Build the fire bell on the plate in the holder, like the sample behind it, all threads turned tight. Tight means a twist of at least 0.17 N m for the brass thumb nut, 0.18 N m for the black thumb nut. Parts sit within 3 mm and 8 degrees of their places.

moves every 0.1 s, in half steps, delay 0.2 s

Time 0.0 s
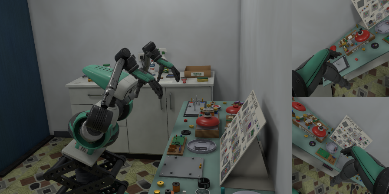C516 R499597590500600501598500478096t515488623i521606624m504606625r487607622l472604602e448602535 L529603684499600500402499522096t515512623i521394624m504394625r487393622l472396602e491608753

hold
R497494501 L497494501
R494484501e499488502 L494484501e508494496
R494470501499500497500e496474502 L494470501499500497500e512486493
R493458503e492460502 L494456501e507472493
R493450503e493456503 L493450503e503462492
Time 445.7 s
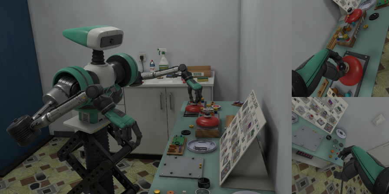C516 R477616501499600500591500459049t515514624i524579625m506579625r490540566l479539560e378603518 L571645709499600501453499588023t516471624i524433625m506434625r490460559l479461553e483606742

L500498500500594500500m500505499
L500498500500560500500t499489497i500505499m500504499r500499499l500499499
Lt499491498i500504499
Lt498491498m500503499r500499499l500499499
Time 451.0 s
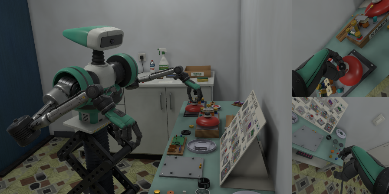C516 R477616501499600500591500459049t515514624i524579625m506579625r490540566l479539560e378603517 L571645709500600500416499554020t516469624i524433625m506435624r490460563l479461557e473613741

L503498499500578500500t497476491i498517495r500500497l500500498
L502498497500578500500t494475491r500500497l500500498
L501498496500578500500t490476491m501505498l500500498
L499500494500578500500t488476490r500499497l500499498
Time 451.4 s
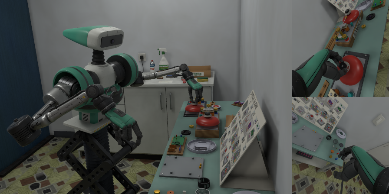C516 R477616501499600500591501459049t515514624i524579625m506579625r490540566l479539560e378603518 L572645709500600500454500589018t524469624i524432625m505438624r490460560l479460554e484607741

L499500494501578503500
L499498494501576503500t485476490m501503498l500499499e567424489
L496498495500552500500t482476490r499499499l500499499
L495498497500524500500
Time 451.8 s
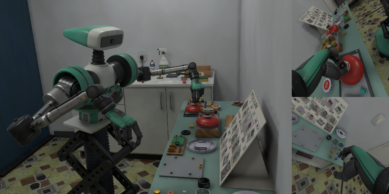C516 R477616501499600500591501459049t515514624i524579625m506579625r490540566l479539560e378603518 L573645709500600500505500600017t527468623i524432626m505440623r491459557l479459552e497596739

hold
hold
L489498498502506501500t488480493i499515496m501501499r500499499
L487498498502508501500t494493498i500506499m501500500
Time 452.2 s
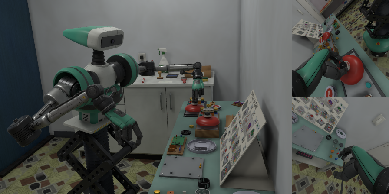C516 R477616501499600500591501459049t515514624i524579625m506579625r490540566l479539560e378603518 L573645709500600500520500598017t528468623i524432626m505441623r490458556l478458551e499593739

L486498500t500501500i500499500m500499500r500501500
L487498498501494503500m500498500r500501500
L487500498501450503500t498502500i500498500m500497500
L488500499500404500500t498502500i500497500m500496500e413582515
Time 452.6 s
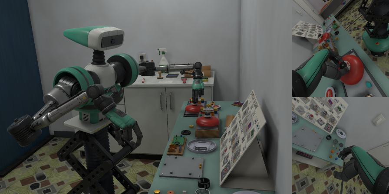C516 R477616501499600500591501459049t515514624i524579625m506579625r490540566l479539560e378603518 L573645709500600500522500597018t530469623i524431626m504441623r490458556l478458551e499594739

L491500503500378500500t498505500i500495500m500494501r500500501l500500501e393582513
L495498504500372500500t486502501i500505500m502495502r500501510l501503508e396560508
L499500502500374500500t487502501m502497502
L502500501501380498500i500507500m502498501
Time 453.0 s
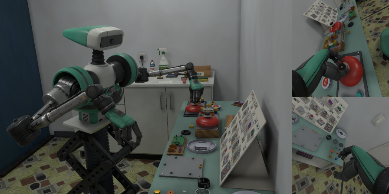C516 R477616501499600500591500459049t515514624i524579625m506579625r490540566l479539560e378603518 L571645708499600500459499591029t527474624i524427626m504434624r490459557l478459552e480609741

L500498500499420497500t497501500i499507499l500500502
Lt500496499i499504499m500502499
L499498502500494500500t501485497i499508498m500507498r500500498l500499499
L501500503500502500500t502476493i498512496m499512496r500500497l501500497
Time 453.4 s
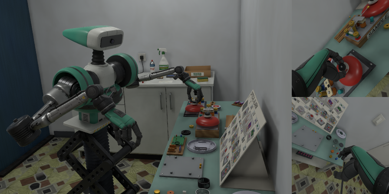C516 R477616501499600500591501459049t515514624i524579625m506579625r490540566l479539560e378603518 L571645708500600500411500546027t515475625i524435626m506431625r490460566l479461559e471613741

L501500503500526500500t502477492i498513495l501500497
L502500504500554500500t502477492i498514495m500510496r500500497l501500497
L503498502500572500500t501476491m500511496r500500497
L503498502500576500500t498477492i497515495m500510496l500500498
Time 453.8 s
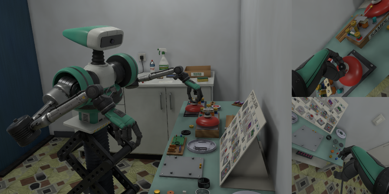C516 R477616501499600500591500459049t515514624i524579625m506579625r490540566l479539560e378603518 L571645708499600500416499555020t517470624i524435625m505435624r490460563l479461557e473612741

L502498501500578500500t494477491m500508497r500500497l500500498
L502498501500578500500
L503498499500578500500t487478491i499518494r500499497l500499498
L501500498500578500500e565446495
